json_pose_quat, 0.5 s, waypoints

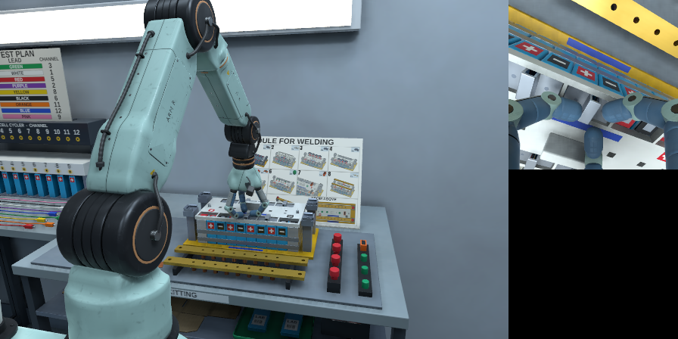R 477 -46 106, 8 2 -100, 8 100 3, 21, tips 0 -20 132, 16 9 131, -15 9 131. Base. Camera -449 -319 526, 93 24 -28, 25 -97 -3
{"arm": {"position": [0.477, -0.046, 0.106], "rotation": [0.039, 0.039, 0.998, 0.014], "gripper": 0.021, "thumb": [0.000, -0.020, 0.132], "index": [0.016, 0.009, 0.131], "middle": [-0.015, 0.009, 0.131]}, "base": [0.000, 0.000, 0.000]}

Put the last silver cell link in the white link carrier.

{"arm": {"position": [0.494, 0.028, 0.156], "rotation": [0.036, -0.060, 0.997, 0.021], "gripper": 0.028, "thumb": [0.000, -0.022, 0.133], "index": [0.019, 0.011, 0.132], "middle": [-0.018, 0.010, 0.131]}, "base": [-0.001, 0.000, 0.000]}
